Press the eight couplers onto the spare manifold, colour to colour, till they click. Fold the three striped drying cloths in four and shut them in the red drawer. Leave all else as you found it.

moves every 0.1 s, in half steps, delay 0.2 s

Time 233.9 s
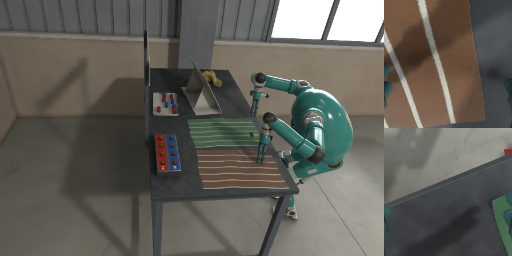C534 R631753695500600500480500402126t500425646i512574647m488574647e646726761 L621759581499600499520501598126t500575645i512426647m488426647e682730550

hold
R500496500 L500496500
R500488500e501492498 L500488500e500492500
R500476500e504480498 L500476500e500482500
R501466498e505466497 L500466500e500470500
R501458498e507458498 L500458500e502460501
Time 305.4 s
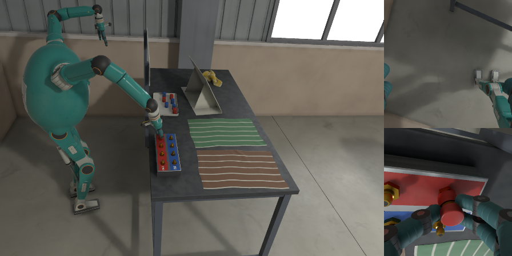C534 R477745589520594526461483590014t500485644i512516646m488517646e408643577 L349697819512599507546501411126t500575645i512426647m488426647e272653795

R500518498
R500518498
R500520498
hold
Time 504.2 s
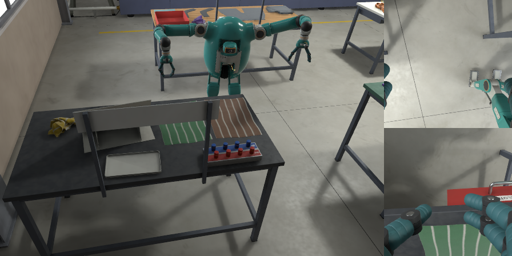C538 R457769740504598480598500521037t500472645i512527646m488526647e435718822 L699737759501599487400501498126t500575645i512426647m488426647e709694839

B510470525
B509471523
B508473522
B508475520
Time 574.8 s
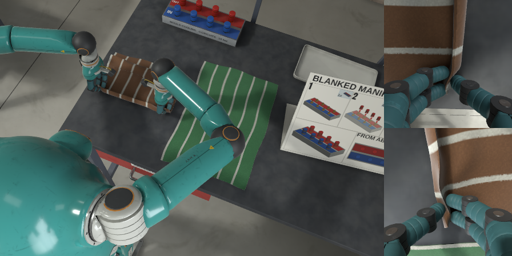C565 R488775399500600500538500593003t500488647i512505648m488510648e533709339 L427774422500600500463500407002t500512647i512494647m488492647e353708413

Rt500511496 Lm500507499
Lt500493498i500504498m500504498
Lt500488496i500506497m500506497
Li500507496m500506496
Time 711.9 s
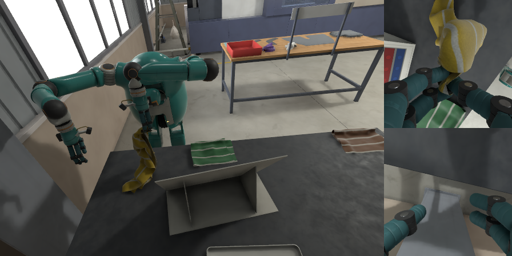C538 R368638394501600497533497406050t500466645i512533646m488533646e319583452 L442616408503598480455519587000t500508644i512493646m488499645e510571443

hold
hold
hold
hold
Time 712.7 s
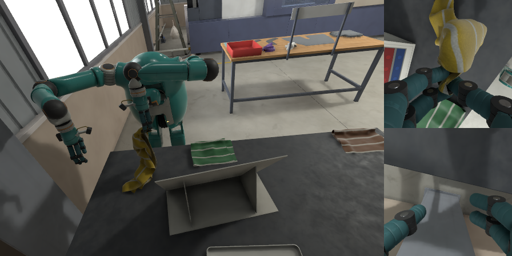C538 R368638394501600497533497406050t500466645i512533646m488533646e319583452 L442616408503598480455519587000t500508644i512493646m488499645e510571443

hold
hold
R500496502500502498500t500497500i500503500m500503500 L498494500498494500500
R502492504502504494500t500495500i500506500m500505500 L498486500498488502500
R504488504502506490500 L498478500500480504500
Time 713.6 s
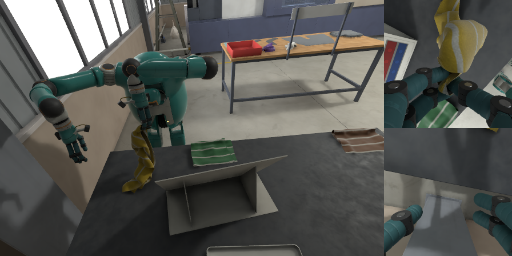C538 R369635395509600499527497404059t500461645i512538646m488537646e317583454 L441611408502598479441518578000t500508644i512493646m488499645e509568443

R504484506505510486500 L496470498500470506500m500519489
R504484506505510486500 L496470498500472506500
R506484508505508486500 L496470500498472504500
R504486508505508486500 L496470500498472504500
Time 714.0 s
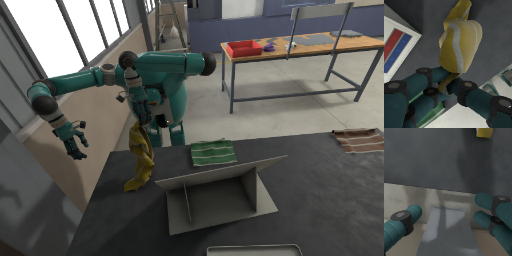C538 R370631397519598501519497402059t500461645i512538646m488537646e315583456 L440604408503598479424516563000t500507644i512493646m488500645e507564444

R504484508505510486500 L496470500498472506500
R504484508505510486500 L496470500498472506500e494468512
R506486508503510486500 L498470500498470506500e491458516
R506486508503510486500 L498470500498472506500e493466514
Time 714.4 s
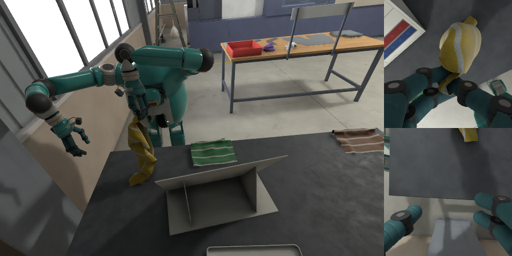C538 R372628398529596502512499401059t500461645i512538646m488537646e313583458 L439598408504598478412513546000t500507644i512493646m488500645e505559446

R506484508503510486500 L500472500498472506500e494478510
R508484506501508484500 L502472498498472506500
R508484506499508484500 L502470498498472508500
R508488508501508486500 L504474498496472508500
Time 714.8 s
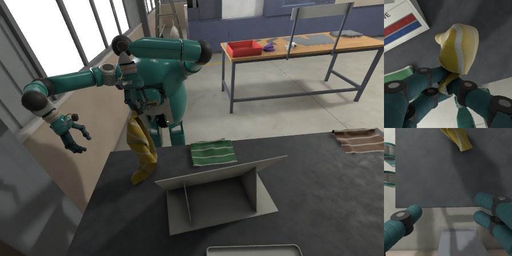C538 R373624400539592501505499400059t500461645i512538646m488537646e310583462 L439591408504597477404510525000t500507644i512493646m488500645e504553448

R508486508501508486500 L504472500496472506500
R508484506499510484500 L504470500496472506500
R508484508499510484500 L504470498496472508500
R510486508499508486500 L504472498496472508500
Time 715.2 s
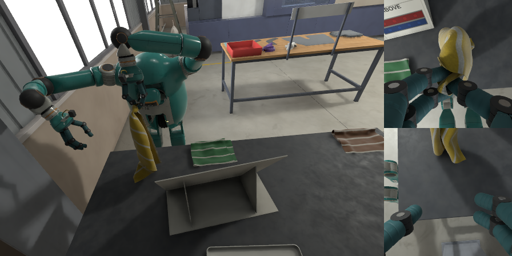C538 R375621402549587498498499400059t500461645i512538646m488537646e307583466 L440585408503597475400505504000t500507644i512493646m488500645e504550450

R510486506499508486500 L504472498496472508500
R510486506499508484500 L504472498496472508500
R508486508499508484500 L504472498496472508500
R510484508499508486500 L504472500496472508500
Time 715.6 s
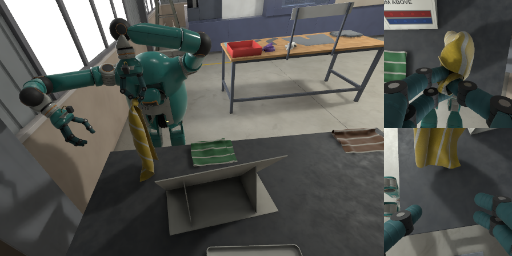C538 R378618403558581493491498400059t500461645i512538646m488537646e304584470 L441579407503596473401498483000t500507644i512493646m488500645e504547452

R508486508499510486500 L504472500496472506500e497476516
R510486508501510484500 L504472498496472506500e493466522
R508486508501508484500 L502470498496472508500e495472520
R510484506499508484500 L502470500496472508500
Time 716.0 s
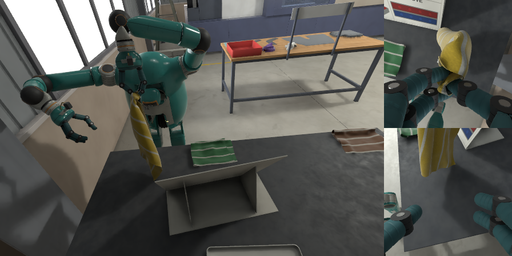C538 R380614405566574488484498401059t500461645i512538646m488537646e301584474 L442573407503595470407492463000t500507644i512493646m488500645e503542455

R512488506499508486500 L504474498496472508500
R512488506499508486500 L504478498498474508500
R514488509497508486500 L506480498498474508500
R516490509496508488500 L506484500498472510500
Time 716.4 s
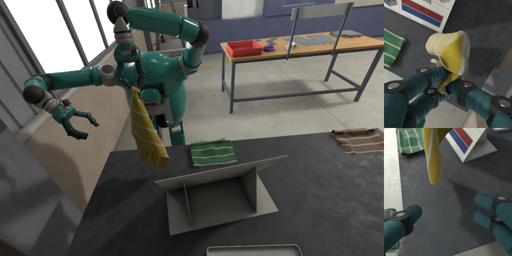C538 R382611406573566483478500402059t500461645i512538646m488537646e299583478 L443566407504595468418485445000t500507644i512493646m488500645e502539457

R518490509496506488500 L506486500498472510500
R518490509496506488500 L506488498498472510500
R518492509496508488500 L508488496500472510500
R520492509497508486500e493492518 L508488498500472510500
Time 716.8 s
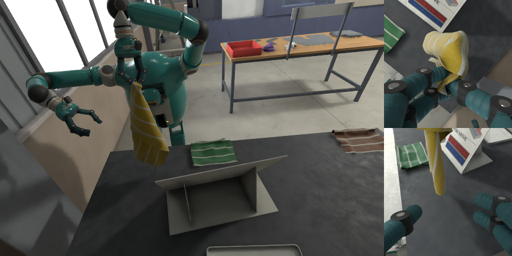C538 R386608408578558477473499404059t500461645i512538646m488537646e297583482 L444563406503595468432478430000t500506643i512493646m488500645e502537459

R520492507495506486500 L506490498498472510500
R518492507494506488500 L506490498498472510500
R518494509496508488500 L506488498498474510500
R520492509496508488500 L506488498498474510500
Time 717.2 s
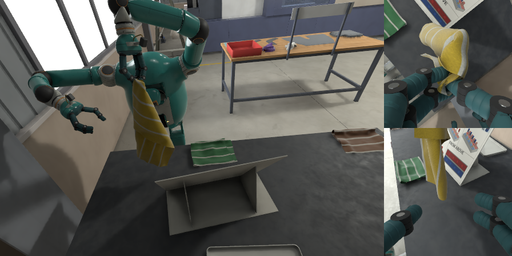C538 R390606409582549471467499405059t500461645i512538646m488537646e296582485 L445561406503594467450473418000t500506643i512493646m488500645e503536460

R520492509496506488500 L506488500500472510500
R520492507494506488500 L506490498500472510500
R518492507494506488500 L506490498498474510500
R514494507496506490500 L506492498498478508500
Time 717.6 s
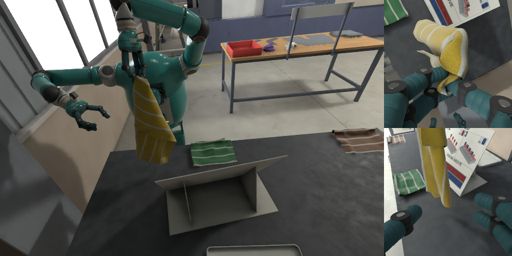C538 R394605411584541465462499407059t500461645i512538646m488537646e295582487 L447558406502594467470469410000t500506643i512493646m488500645e503535461

R510494506498504492500 L504492500500484506500
R506498502
R502500500
hold
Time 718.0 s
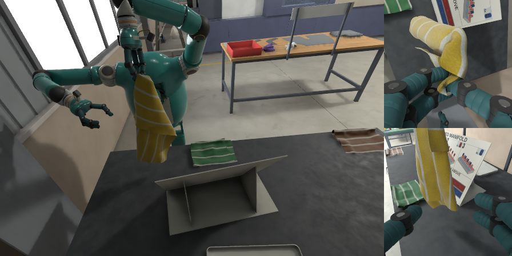C538 R397603412586534461459500409059t500461645i512538646m488537646e295582488 L448556405502594466485467407000t500506643i512493646m488500645e503534462

hold
hold
hold
L500500500500498500500
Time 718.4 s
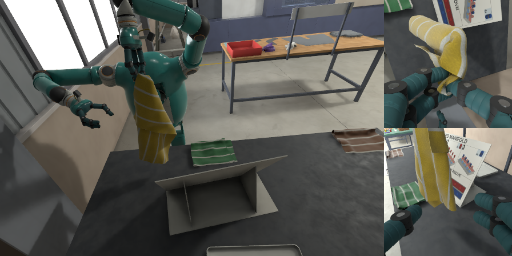C538 R397603412586534461459500409059t500461645i512538646m488537646e295582488 L448556405502594466485467407000t500506643i512493646m488500645e503534462

hold
E500499
E500484
E500456
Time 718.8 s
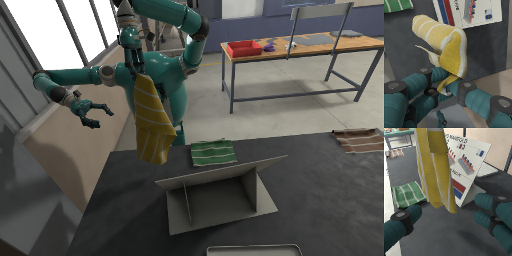C538 R397603412586534461459500409059t500461645i512538646m488537646e295582488 L448557405502594466485467407000t500506643i512493646m488500645e503534462

E500425
E500407
E500409
E500433
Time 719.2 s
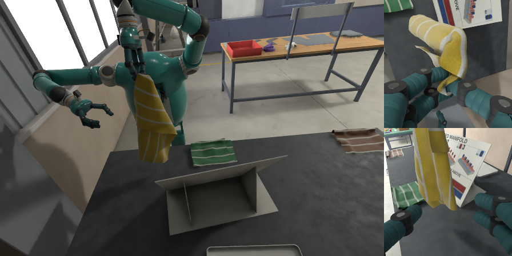C538 R397603412586534461459500409059t500461645i512538646m488537646e295582488 L448557405502594466485467407000t500506643i512493646m488500645e503534462

hold
hold
hold
hold
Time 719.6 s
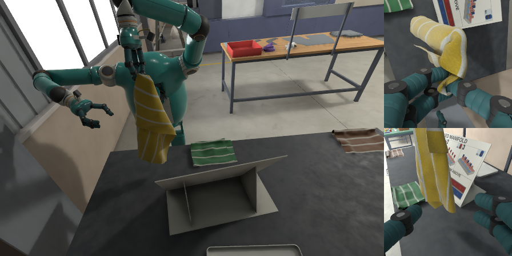C538 R397603412586534461459500409059t500461645i512538646m488537646e295582488 L448556405502594466485467407000t500506643i512493646m488500645e503534462

hold
hold
hold
hold
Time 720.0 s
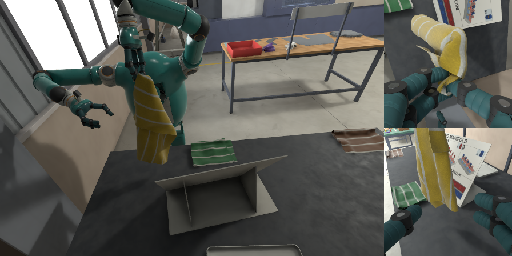C538 R397603412586534461459500409059t500461645i512538646m488537646e295582488 L448557405502594466485467407000t500506643i512493646m488500645e503534462

hold
hold
hold
hold
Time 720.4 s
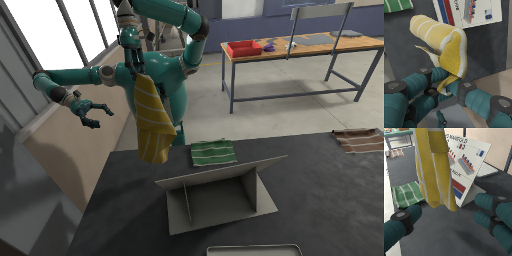C538 R397603412586534461459500409059t500461645i512538646m488537646e295582488 L448557405502594466485467407000t500506643i512493646m488500645e503534462

hold
hold
hold
hold
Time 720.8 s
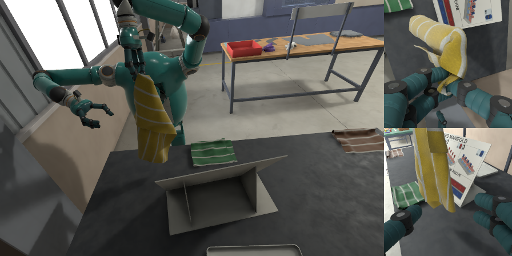C538 R397603412586534461459500409059t500461645i512538646m488537646e295582488 L448557405502594466485467407000t500506643i512493646m488500645e503534462

hold
hold
hold
hold
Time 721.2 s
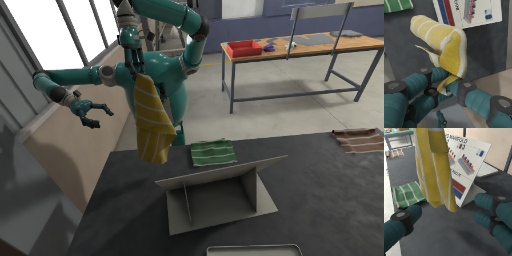C538 R397603412586534461459500409059t500461645i512538646m488537646e295582488 L448557405502594466485467407000t500506643i512493646m488500645e503534462

hold
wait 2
B500502500
B500504500
B500505500
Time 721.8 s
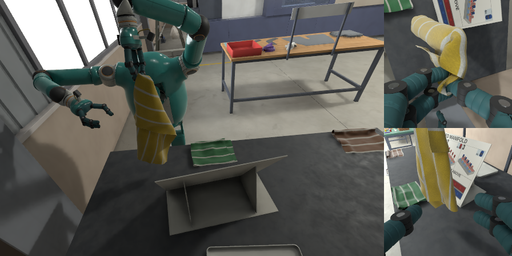C538 R397603412586534461459500409059t500461645i512538646m488537646e295582488 L448557405502594466485467407000t500506643i512493646m488500645e503534462

B499507500
B499509500
B499511500
B499513500
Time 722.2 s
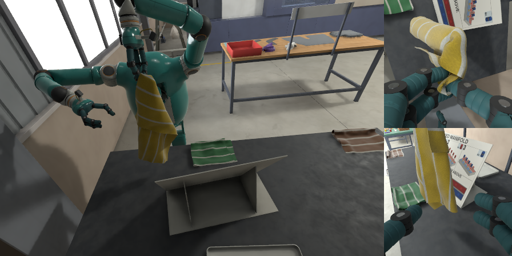C538 R400603412586534461459500409059t500461645i512538646m488537646e298582488 L450557406502594466485467407000t500506643i512493646m488500645e506534462

B499516500
B499517500
B499519499
B498520499
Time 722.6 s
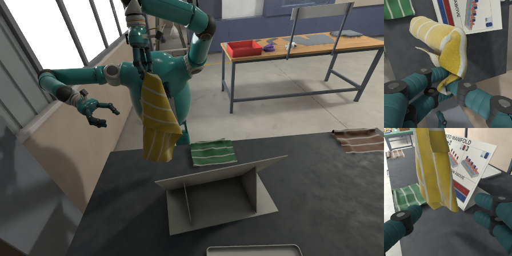C538 R406603413586534461459500409059t500461645i512538646m488537646e304582489 L456557406502594466485467407000t500506643i512493646m488500645e513534463

B498522500
B498523500
B498525500
B498527500
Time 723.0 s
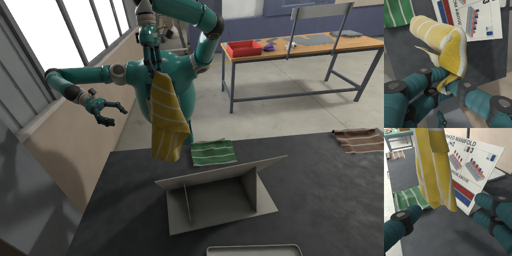C538 R415603414586534461459500409059t500461645i512538646m488537646e314582490 L465556407502594466485467407000t500506643i512493646m488500645e522534464

B498528500
B498529499
B498530499
B498532500
